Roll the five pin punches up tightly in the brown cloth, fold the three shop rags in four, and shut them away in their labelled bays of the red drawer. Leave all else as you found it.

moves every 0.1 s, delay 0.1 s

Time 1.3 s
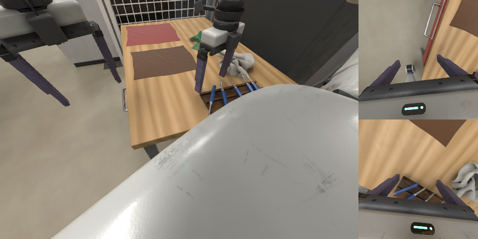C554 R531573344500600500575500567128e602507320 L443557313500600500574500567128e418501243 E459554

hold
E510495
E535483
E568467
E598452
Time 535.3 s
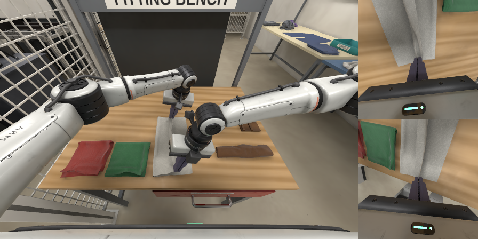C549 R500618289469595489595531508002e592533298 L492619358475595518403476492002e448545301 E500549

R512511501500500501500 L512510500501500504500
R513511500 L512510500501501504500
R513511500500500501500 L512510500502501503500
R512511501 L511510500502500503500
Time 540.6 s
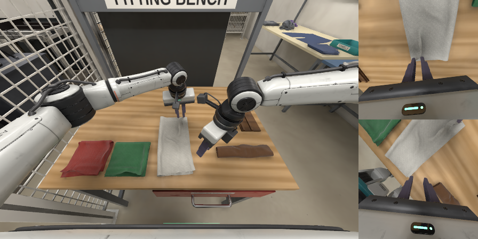C549 R525607303482598500570513570036e608524287 L503617358507598521401509492017e437548301 E500549

R505499506502487500500 L481508499500500503495
R506498506503487500500 L481508499500500504500
R506498506503487500500e503498497 L483508498500500503500
R504499506503487501500e503498497 L489508499500500502500
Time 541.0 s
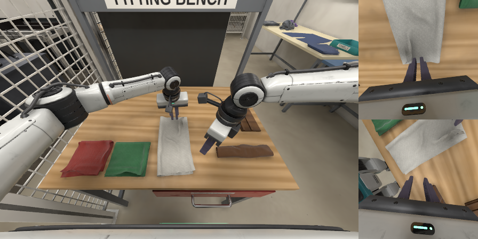C549 R528606306483598500554510584036e610524286 L494621357502598521400504492012e432549300 E500549

R502500507503487501500 L496508500
R502500508503487501500 L500508500
R502500508503487501500 L501507500
R502500507503487502500 L500507500
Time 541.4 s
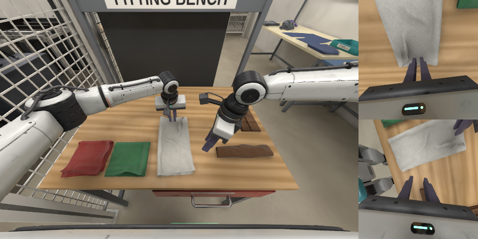C549 R529606309481598501536506593036e611524285 L492624357501598521400503492012e431551299 E500549

R502500507503487502500 L500506500
R502500507502487500500 L500505500
R501500506502487499500 L500503500
R501500505502487498500 L500502500
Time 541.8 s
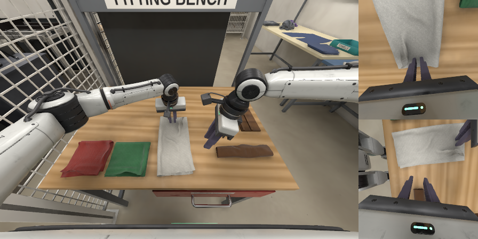C549 R530606312480598500516503599036e612526285 L492627357501598521400502492012e431552299 E500549

R502500505502487498503
R502500506502487499500 L500502500
R502500506502488499500 L501502500500500500509
R501500503501492499500 L503501500
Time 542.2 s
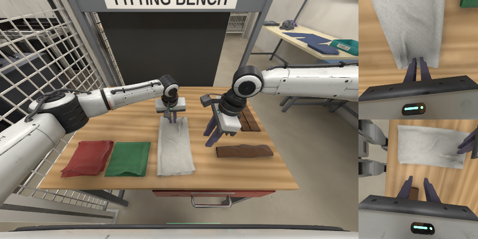C549 R531606315482598499496500600039e611526286 L492627357501598521400503492012e431552299 E500549

L504500500500500500519
L505500500
L506500500500500500529
L506501501
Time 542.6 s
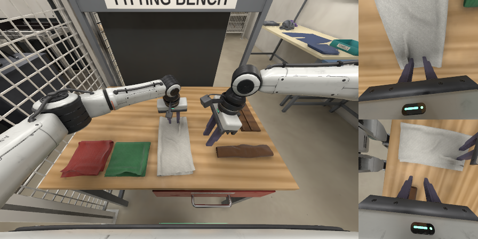C549 R531606315482598499491500600039e610527287 L494627357501598521400503492040e433552299 E500549

L505501501500500500510
L506500500
L505500500500500500510
L506500501
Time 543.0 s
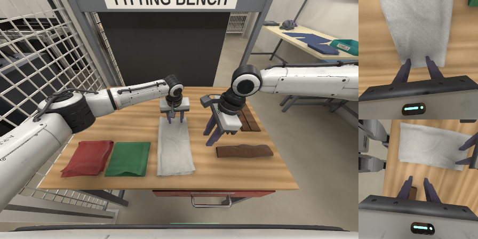C549 R531606315482598499491500600039e610527287 L497627357500598521400502492060e436553300 E500549

L506501501500500500509
L506501500
L505501500500500501510
L505500501
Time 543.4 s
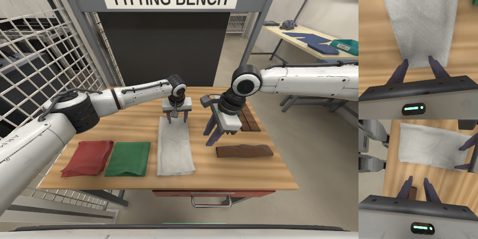C549 R531606315482598499491500600039e610527287 L499627358500598521400502492079e438553300 E500549

L506500501500500500510
L506500501
L505500500500500500509
L506500500e506496501
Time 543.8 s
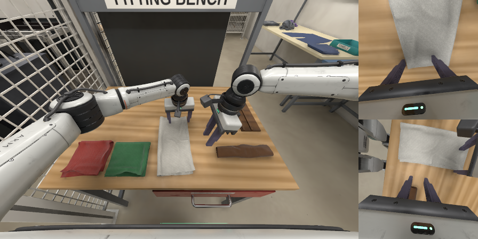C549 R531606315482598499491500600039e610527287 L502627358499598520400501492099e442552300 E500549

Re499496500 L505500501
L503500501
hold
R500500500
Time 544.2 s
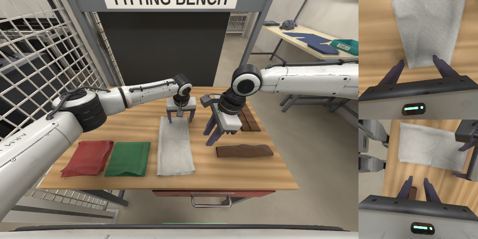C549 R531606315482598499491500600039e610525287 L503627358499598520400501492100e444551300 E500549

hold
hold
L500490500
R500500501 L499481500500499500494
R497502507 L495483500498493499500
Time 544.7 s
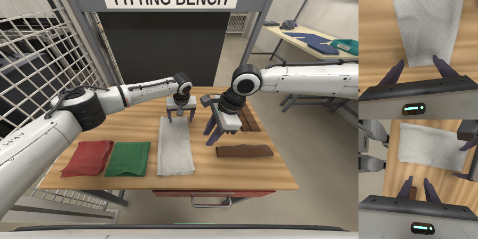C549 R531606315482598499491500600039e610525287 L503624358499598521400501492100e443551300 E500549

R494504514 L489493499496487498487
R493504518 L487497499495484498500
R493504518 L487497498495483498493
R493504518500501500500 L488496498495483498500
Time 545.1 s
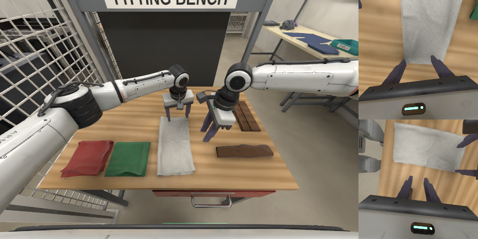C549 R528607321483598498491500600039e607526289 L499621357499599515404503472080e442549300 E500549

R493504518 L488496499495484498494
R493504518 L487497499495484498500
R493504518 L488497499495484498493
R492504517 L489497498495484498500
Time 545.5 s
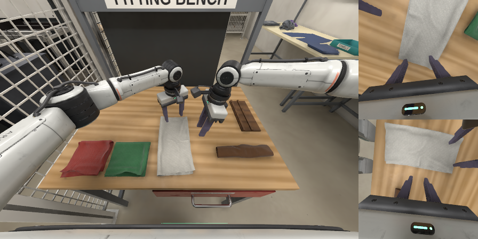C549 R525609329483598498492501600039e601528293 L493619357499600507414503448067e440549301 E500549

R493505517501501500500 L489497498495483498493
R493504518e486501507 L488497499495483498500
R492504518e485501507 L489497499495484498497
R491506517e486504506 L491499500496484498500
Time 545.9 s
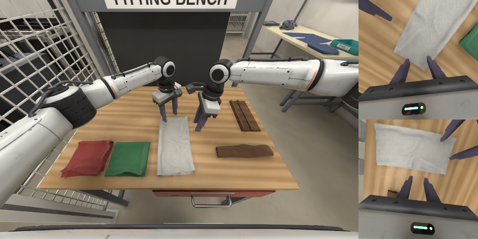C549 R522611337483598498493500600039e595530296 L488618356502600500431501428056e437549300 E500549

R491508516e484506507 L494502502498484498496
R490507516 L496504502499484497500
R490507517501501500500 L496504502499484497496
R490508516 L496504502499484497500
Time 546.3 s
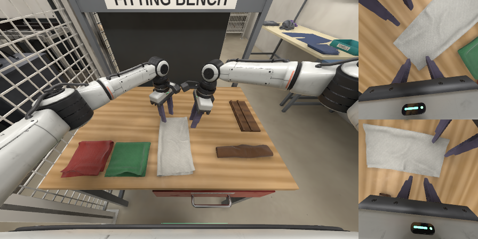C549 R517615344483599498493500600039e587533299 L486619357507600497451501413048e435550300 E500549

R489507517 L497504503499483497497
R489507516 L496504503499483497500
R490508516 L495503503499484497496e491501499
R490508516500501500500 L496503503499484497500e491500499
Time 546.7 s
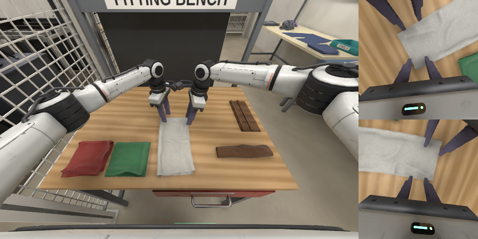C549 R513618352483599499493500600039e579536302 L484620358512599498475501403041e432552299 E500549

R490508516 L496503503499484497496
R490507517 L496504502499484497500
R490507516 L496503503499485498500
R494504510 L497502502499491499500
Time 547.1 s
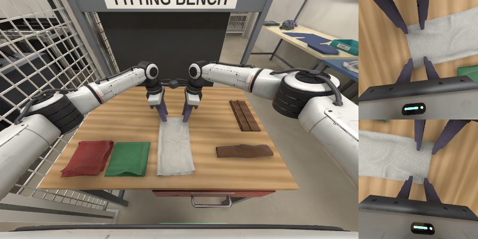C549 R508621359483598498494501600039e568540303 L482622359516599500499500400038e427553298 E500549

L499501500500497499500
hold
hold
R501508501 L501508500
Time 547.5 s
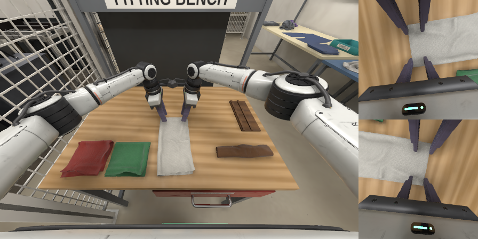C549 R507622360483599499494500600039e564542303 L482622359517598501505500400038e426554298 E500549

R502515501 L502515499
R501513501 L502513499
R500507501 L501506500
R500505500 L500504500
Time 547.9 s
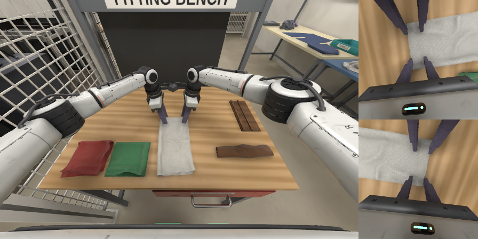C549 R508627361483599499494500600039e563544303 L482627359517598501505500400038e427556297 E500549

R500504500501501500497 L500504500
hold
R500502500500500500500
hold
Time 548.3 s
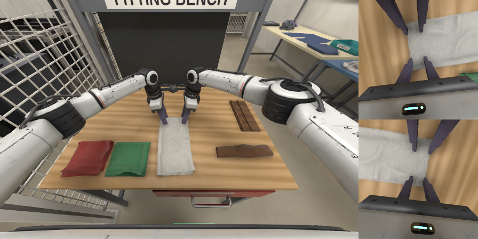C549 R508628361483599500495499600036e564545303 L482628359517598501505500400038e427557297 E500549

hold
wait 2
R500502501499500500500
R500502501497500500495 L500501500500500500495
R500502500 L500501499
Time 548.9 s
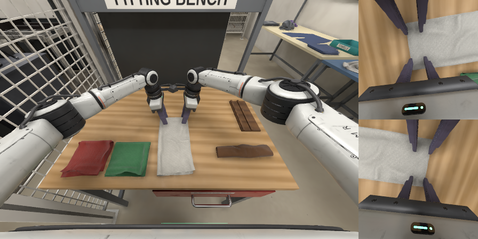C549 R508628361483599499495501600036e563545303 L482627359517598501505500400038e427556297 E500549

R500502498500500500490 L500501499500500500490
L500501499499500500490
R501502498500500500497 L500501498499500500497
R501502497
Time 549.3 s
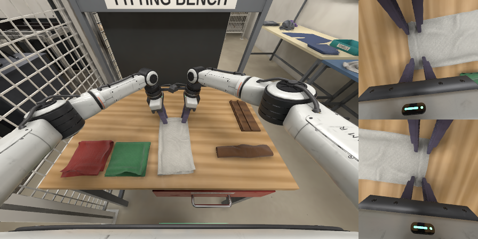C549 R508628361483598497495502600026e562546303 L482628359517599501505500400028e427557297 E500549

R500502497499500500496 L500501499500500500490
R500502497 L500501498500500500490
R500502497500500500496 L500501498500500500497
R500502497e503496501
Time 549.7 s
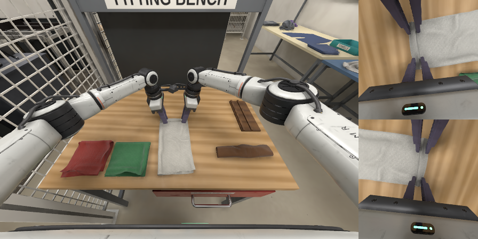C549 R508628360483598497495503600019e563546303 L482627358517599501505500400018e426557297 E500549

R501502497500500500497 L500501499500500500493
R500502497
R500502497499500500497 L500501499499500500497
R500502497 L500501498
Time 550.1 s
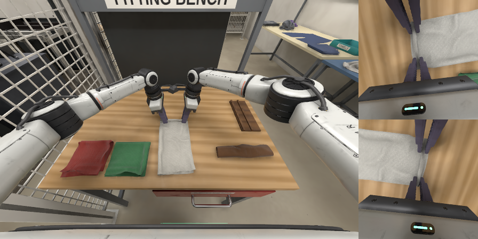C549 R508627359483598497495502600012e564544303 L482627357517599501505501400011e425557297 E500549

R500502497500500500495 L500501498500500500495
R501502496500499500495
R501502496 L500501499
hold
